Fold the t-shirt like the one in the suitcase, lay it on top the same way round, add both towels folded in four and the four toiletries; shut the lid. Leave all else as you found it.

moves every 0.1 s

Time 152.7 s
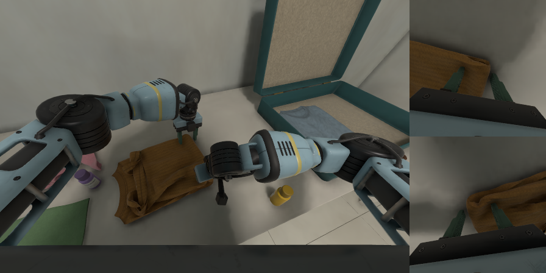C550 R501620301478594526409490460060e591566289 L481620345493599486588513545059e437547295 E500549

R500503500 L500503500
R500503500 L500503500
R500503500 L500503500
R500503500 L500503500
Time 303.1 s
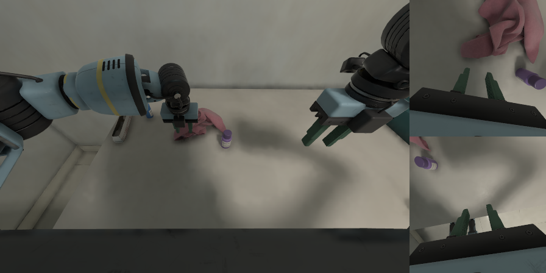C553 R566565293499600500600501501040e634531261 L481598332499599515600500501037e412538292 E500552

hold
hold
L494503503499504500500
L488506506499507501506
L482511509498511501500
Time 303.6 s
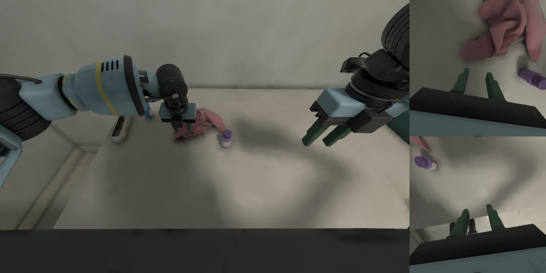C553 R566565293499600500600501501040e634531261 L479599333500599514600501496043e410539291 E500552

L479514510498514501505
L481517510498516502500
L485519509498515502500
L491521507498512501500
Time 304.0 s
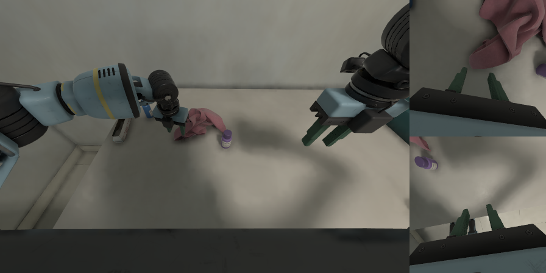C553 R566565293499600500600501501040e634531261 L471606337500599511597503474048e407542290 E500552

L495521505499508501500
L498524503500505501500
L499525503500502500503
L500522503
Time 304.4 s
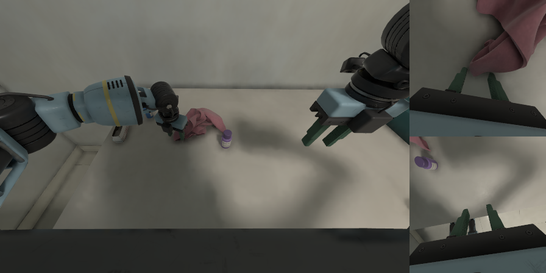C553 R566565293499600500600501501040e634531261 L470617339500600510594503466048e408548290 E500552

L500516502
L500509500
hold
hold
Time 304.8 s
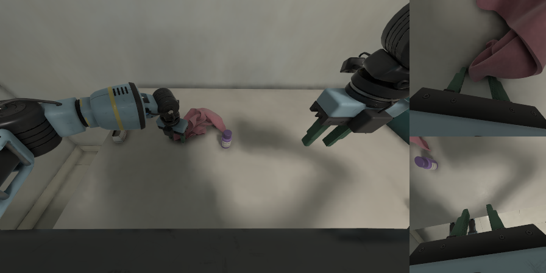C553 R566565293499600500600501501040e634531261 L470621339500600510594503466051e408550290 E500552

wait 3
L500501500
L500502500
L500503500
L500502500500500500491
